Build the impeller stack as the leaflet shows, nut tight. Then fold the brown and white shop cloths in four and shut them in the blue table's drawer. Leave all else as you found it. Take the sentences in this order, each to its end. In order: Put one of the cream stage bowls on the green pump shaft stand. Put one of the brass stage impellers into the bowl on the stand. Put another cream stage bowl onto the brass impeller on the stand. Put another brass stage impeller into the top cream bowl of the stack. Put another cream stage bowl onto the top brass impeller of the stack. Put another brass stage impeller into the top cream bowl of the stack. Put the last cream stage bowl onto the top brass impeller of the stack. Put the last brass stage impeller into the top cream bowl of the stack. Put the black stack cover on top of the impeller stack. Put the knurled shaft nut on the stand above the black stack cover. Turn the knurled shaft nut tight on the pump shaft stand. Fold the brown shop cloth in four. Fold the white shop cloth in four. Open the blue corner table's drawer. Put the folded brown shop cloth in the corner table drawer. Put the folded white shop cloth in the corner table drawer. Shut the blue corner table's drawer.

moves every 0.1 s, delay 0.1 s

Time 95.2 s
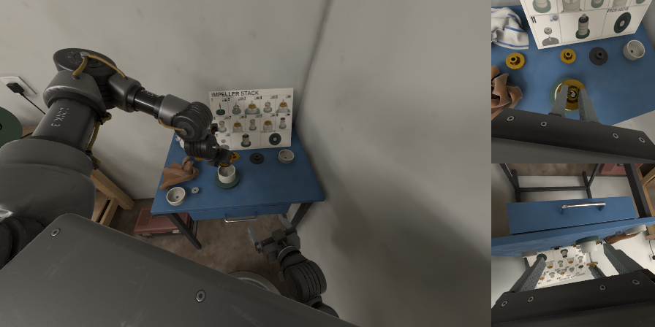C551 R522650303467547582407500462110e553643184 L484632363520584551593500464021e418544345 E518550

L500506499
L500505500
L500505500
L500506500
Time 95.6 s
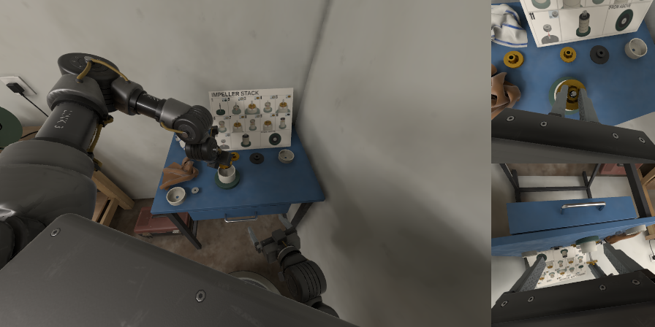C551 R522650303467547582407500462110e553643184 L484634363520584551593500464021e418546345 E518550

L500506500500499500500
L500506500
L501505500
L501505499
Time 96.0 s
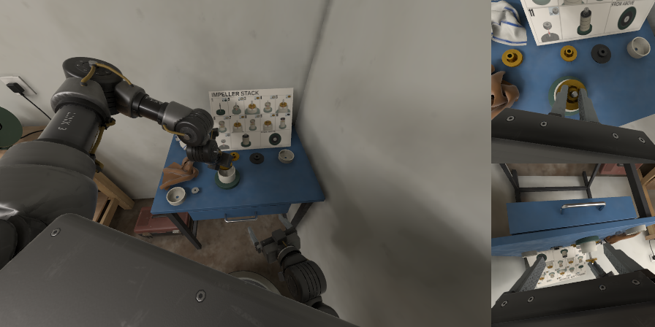C551 R522650303467547582407500462110e553643184 L484637363520584551594500465021e418548345 E518550

L500505499
L500506500
L500506500
L500506500
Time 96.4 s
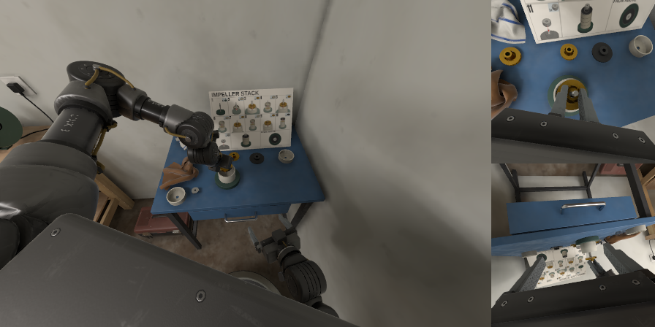C551 R522650303467547582407500462110e553643184 L484639363520584551594500465021e418551345 E518550

L500506500
L500506500
L500506500
L500505500
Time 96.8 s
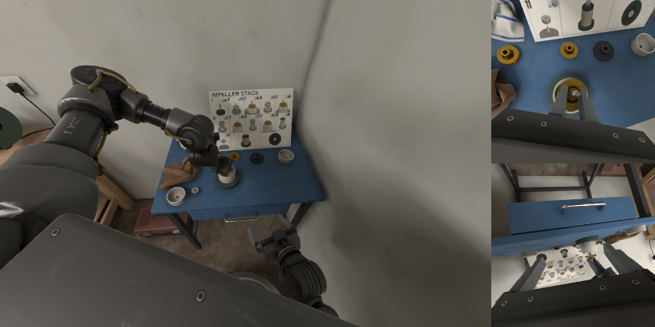C551 R522650303467547582407500462110e553643184 L484642363520584551594500465021e418553345 E518550

L500505499e502501499
L500505499
L501506500
L500506500
